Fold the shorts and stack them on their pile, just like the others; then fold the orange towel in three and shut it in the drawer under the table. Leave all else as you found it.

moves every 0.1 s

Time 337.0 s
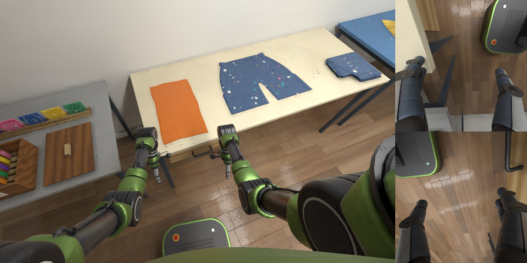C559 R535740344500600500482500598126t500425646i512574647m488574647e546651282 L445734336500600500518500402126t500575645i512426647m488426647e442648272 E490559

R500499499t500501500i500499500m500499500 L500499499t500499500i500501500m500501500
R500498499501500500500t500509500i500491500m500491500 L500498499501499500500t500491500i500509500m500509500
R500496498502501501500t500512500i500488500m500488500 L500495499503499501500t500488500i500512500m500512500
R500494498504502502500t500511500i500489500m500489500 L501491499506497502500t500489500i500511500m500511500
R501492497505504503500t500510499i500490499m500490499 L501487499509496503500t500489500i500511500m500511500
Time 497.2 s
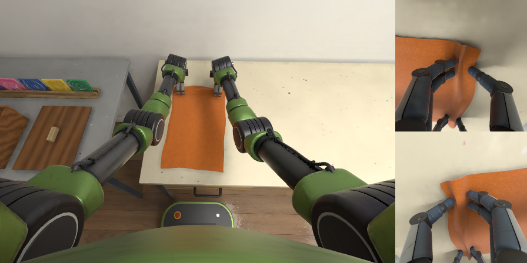C563 R524695411500600495493495400023t500479645i512519646m488519647e540627312 L476695414500600495500505600022t500521645i512483646m488483646e458622316 E500563

R500504493496500500500t500503500i500496500m500496500 L499504492496500500500t500497501i500505500m500504500
R500504492496500500500t500504500i500495500m500494500 L500504493t500497501i500505500m500504500
Rt500504500i500495500m500494500 L500504493t500496500i500505500m500504500
R501504494i500495500m500495500 Lt500496500i500505500m500504500
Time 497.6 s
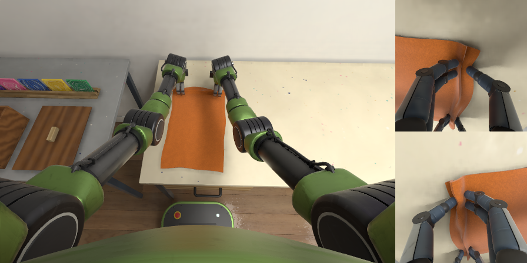C563 R524695410500600493493493401013t500484645i512513647m488513647e540627313 L476695413500600493500507600014t500518645i512487647m488487646e458622316 E500563

Rt500503501i500495500m500494500 Lt500496500i500505500m500504500
Rt500503501i500495500m500494500 Lt500501500i500506499m500505500
Rt500504501i500495500m500494500 Li500507499m500505500
Rt500499500i500494499m500493499 Li500507499m500505500
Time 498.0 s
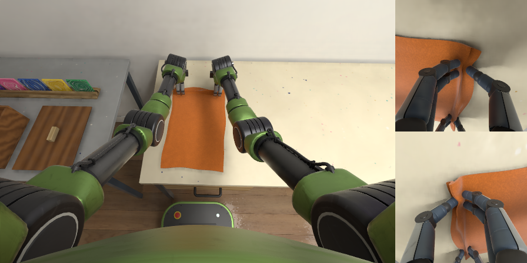C563 R524695410500600492493492401007t500486646i512510648m488510648e541627313 L476695413500600493500507600010t500518645i512491647m488491647e458623316 E500563

Ri500493499m500492499 Lm500506500
Ri500493499m500492499 Lt500501501i500507499m500506500
Ri500494499m500492498 Lt500501501i500505499m500507499
Rm500496498 Li500503499m500505499
Rt500511496i500490495m500489494 Lt500489496i500511495m500511495
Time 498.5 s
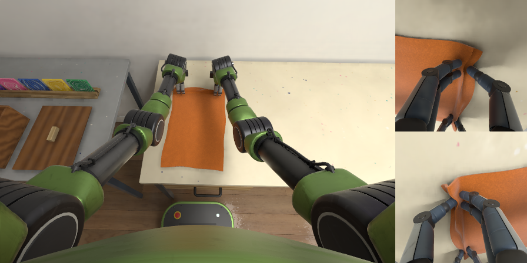C563 R524695410499600492493492401004t500484645i512505647m488505648e541627313 L476695413500600492500508600008t500519645i512493648m488494648e458622317 E500563

Rt500522489i500482490m500481489 Lt500477490i500520490m500519490
Rt500529483i500476485m500475485 Lt500470484i500526485m500525485
Rt500528484i500477486 L499503497i500522487
Rt500527485i500478487
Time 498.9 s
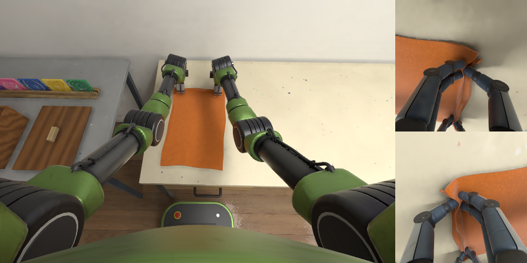C563 R524695410500600492493492401000t500487643i512503646m488503646e540627312 L476696413500600492500508600000t500513643i512499645m488499645e458622316 E500563

Rm500477487
R500503497 L499502497
R500500497 L499499497
R500497496500500500500 L499496496500500500500
R500493495501500500500 L499492495501500500500
